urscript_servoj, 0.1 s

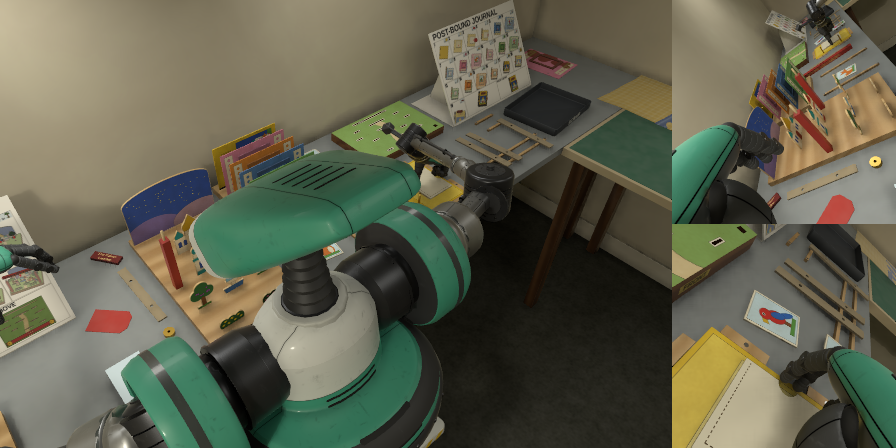R joints 47 77 -50 66 46 -71 87, 438 -712 17, 0 -1 -100, 1 -100 1, 88, tips 15 -5 125, 24 98 125, 6 98 125, -10 41 60, -22 40 55. L joints 50 51 -5 92 104 -100 -48, 485 291 260, 7 -26 -96, -23 93 -27, 96, tips 15 12 123, 21 -106 124, 4 -106 125, -13 -107 122, -28 -104 102. Torso joints 229. Base. Camera -331 274 992, 56 -47 -68, -65 -76 0
servoj([0.8246, 1.3438, -0.8761, 1.1601, 0.7980, -1.2380, 1.5235]) # right
rq_move(20) # right
set_thumb([0.015, -0.005, 0.125]) # right
set_index([0.024, 0.098, 0.125]) # right
set_middle([0.006, 0.098, 0.125]) # right
set_ring([-0.010, 0.041, 0.060]) # right
set_little([-0.022, 0.040, 0.055]) # right
servoj([0.8681, 0.8916, -0.0814, 1.6109, 1.8144, -1.7449, -0.8313]) # left
rq_move(0) # left
set_thumb([0.015, 0.012, 0.123]) # left
set_index([0.021, -0.106, 0.124]) # left
set_middle([0.004, -0.106, 0.125]) # left
set_ring([-0.013, -0.107, 0.122]) # left
set_little([-0.028, -0.104, 0.102]) # left
set_torso([0.229])
set_base([0.000, 0.000, 0.0000])

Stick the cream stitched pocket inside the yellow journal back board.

servoj([0.8234, 1.3620, -0.8720, 1.1960, 0.8022, -1.2581, 1.5357]) # right
rq_move(75) # right
set_thumb([0.015, 0.004, 0.124]) # right
set_index([0.024, 0.089, 0.125]) # right
set_middle([0.006, 0.085, 0.125]) # right
set_ring([-0.010, 0.040, 0.067]) # right
set_little([-0.021, 0.039, 0.060]) # right
